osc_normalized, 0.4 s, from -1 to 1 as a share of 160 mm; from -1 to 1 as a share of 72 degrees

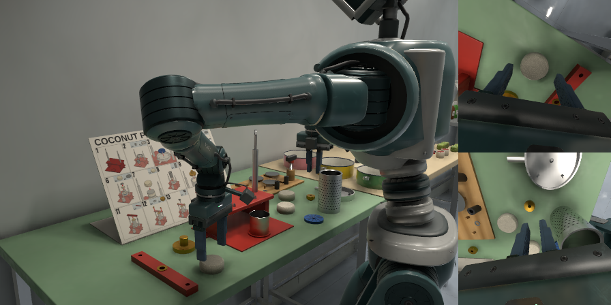R 251 -357 115, 0 -3 -100, -99 11 0, 19. L 356 176 56, 0 -1 -100, 9 100 -1, 75. Base. Camera -38 929 485, 41 -88 -24, -91 -42 0

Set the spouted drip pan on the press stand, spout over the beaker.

[-0.493, -0.362, -0.163, 0.025, -0.008, -0.196, 0.66, 0.000, 0.000, 0.000, 0.000, 0.000, 0.000, -0.36, 0.000, 0.000, 0.000]
